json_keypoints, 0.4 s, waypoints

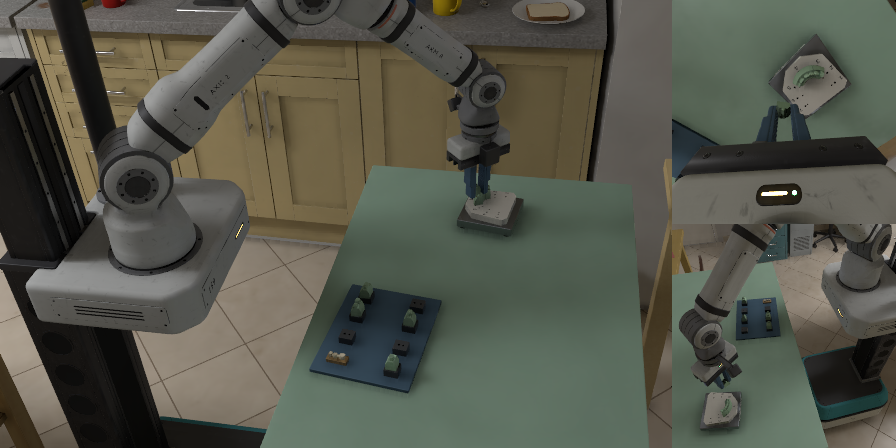R 598 288 100, 0 0 -100, 77 64 0, 17. Base. Camera 657 -979 968, -21 77 -60, 98 21 -8
{"arm": {"points": [598.4, 287.1, 220.2, 583.7, 275.6, 100.2, 612.5, 299.5, 100.2]}, "base": [0.0, 0.0, 0.000]}

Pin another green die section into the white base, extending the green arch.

{"arm": {"points": [611.2, 310.0, 213.2, 604.0, 303.8, 93.1, 619.3, 317.3, 93.2]}, "base": [0.2, 0.0, 0.000]}
